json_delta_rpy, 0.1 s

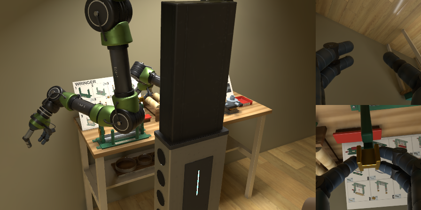R 491 -72 232, 49 3 -87, -1 100 2, 24, tips 0 -20 145, 12 21 146, -12 21 147. L 332 503 183, 23 25 -94, -47 87 12, 40, tips 0 29 145, 12 -28 146, -12 -28 146. Base. Camera -869 536 840, 81 -43 -40, -46 -89 1

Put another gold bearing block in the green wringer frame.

{"right": {"position": {"x": 0.4, "y": 0.3, "z": -2.1}, "rotation": {"roll": 0.0, "pitch": 0.2, "yaw": 0.1}, "grip": 0.07}}
